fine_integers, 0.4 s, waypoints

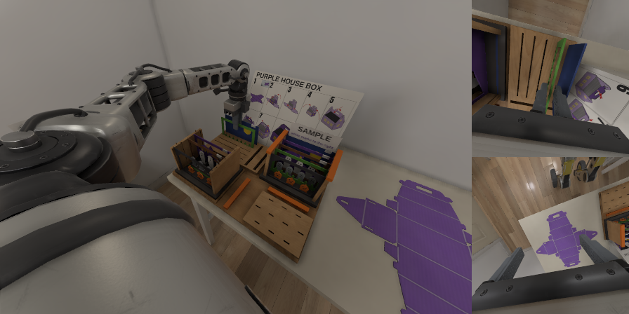R 342 -316 427, 0 0 -100, 0 100 0, 110. L 516 437 109, 0 0 -100, 99 12 0, 14. Base. Head 43 45. Camera 99 56 483, 52 48 -71, 68 -73 0
34200,-31580,42665,-1,31413,7,11000,51628,43678,10871,-20799,-23526,-11,1398,0,0,0,7520,7845

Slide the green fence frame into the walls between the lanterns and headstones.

34196,-31596,42656,-1,31413,9,11000,51627,43671,11015,-20804,-23525,-15,0,-2,0,0,7512,7842
